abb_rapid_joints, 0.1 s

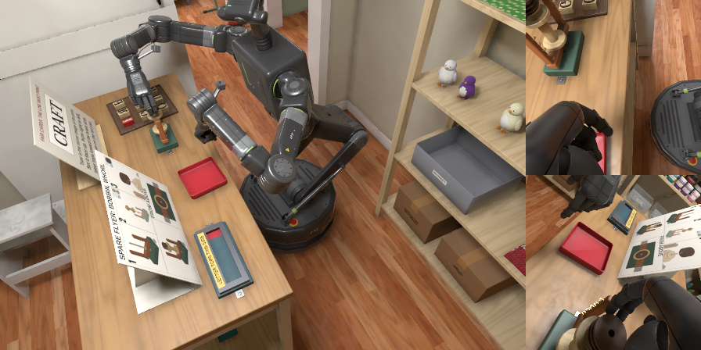R joints 112 41 -81 94 117 -74 -28, 499 -97 992, 0 0 -100, 13 99 0, 51, tips 15 14 125, 24 80 126, 7 80 126, -10 40 66, -21 39 59. L joints 88 48 -51 121 109 -103 17, 340 164 949, -39 23 -89, -37 85 38, 52, tips 15 -1 125, 15 -92 126, 6 -44 74, -10 -41 66, -21 -39 59. Torso joints 175. Base. Camera 630 1116 1852, -27 -60 -75, -87 49 -8
T_ROB_R: MoveAbsJ [111.6,41.4,-80.6,93.6,117.2,-73.6,-28.4], vmax, fine, tool0;
T_ROB_R: g_MoveTo 51.1;
T_ROB_R: Set_thumb [14.5,13.8,124.7];
T_ROB_R: Set_index [24.1,80.0,125.9];
T_ROB_R: Set_middle [6.7,79.9,125.8];
T_ROB_R: Set_ring [-9.8,39.7,65.6];
T_ROB_R: Set_little [-21.5,39.2,59.3];
T_ROB_L: MoveAbsJ [87.5,48.4,-50.9,120.6,109.5,-102.5,17.0], vmax, fine, tool0;
T_ROB_L: g_MoveTo 52.1;
T_ROB_L: Set_thumb [14.9,-0.7,124.7];
T_ROB_L: Set_index [14.7,-92.1,125.7];
T_ROB_L: Set_middle [6.3,-43.7,74.0];
T_ROB_L: Set_ring [-10.0,-40.7,65.8];
T_ROB_L: Set_little [-21.0,-38.9,59.5];
Set_torso [174.9];
Set_base [0.0,0.0,0.0];

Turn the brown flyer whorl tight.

T_ROB_R: MoveAbsJ [107.6,33.4,-75.8,80.1,125.6,-89.7,-56.3], vmax, fine, tool0;
T_ROB_R: g_MoveTo 51.3;
T_ROB_R: Set_thumb [14.6,13.3,124.7];
T_ROB_R: Set_index [24.1,79.9,125.9];
T_ROB_R: Set_middle [6.7,79.8,125.8];
T_ROB_R: Set_ring [-9.9,39.8,65.2];
T_ROB_R: Set_little [-21.1,38.9,59.1];
T_ROB_L: MoveAbsJ [87.4,48.5,-50.9,120.6,109.5,-102.5,17.0], vmax, fine, tool0;
T_ROB_L: g_MoveTo 52.3;
T_ROB_L: Set_index [14.7,-91.9,125.6];
T_ROB_L: Set_middle [6.3,-43.2,73.8];
T_ROB_L: Set_little [-20.6,-38.9,59.6];
